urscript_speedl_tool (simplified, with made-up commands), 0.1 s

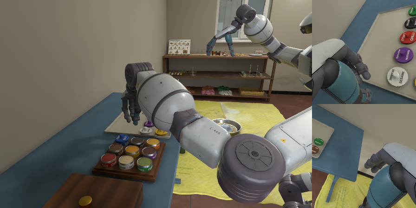R 397 148 1272, 0 100 0, -91 0 41, 119, tips 21 -14 152, 30 130 154, 6 130 155. L -108 367 799, 0 100 0, 56 0 -83, 20, tips 21 -38 153, 34 -78 155, 9 -78 155. Base. Camera 1265, -1 35 94, 100 2 0

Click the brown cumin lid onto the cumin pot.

right: speedl(in_tool([0.000, 0.000, 0.000, 0.00, 0.00, 0.00]), a=5)
right: rq_move(0)
right: set_thumb([0.000, 0.000, 0.000])
right: set_index([0.000, 0.000, 0.000])
right: set_middle([0.000, 0.000, 0.000])
left: speedl(in_tool([0.217, -0.112, 0.001, 0.00, 0.00, 0.00]), a=5)
left: rq_move(213)
left: set_thumb([0.000, 0.000, 0.000])
left: set_index([0.000, 0.000, 0.000])
left: set_middle([0.000, 0.000, 0.000])
set_base([0.000, 0.000, 0.00])
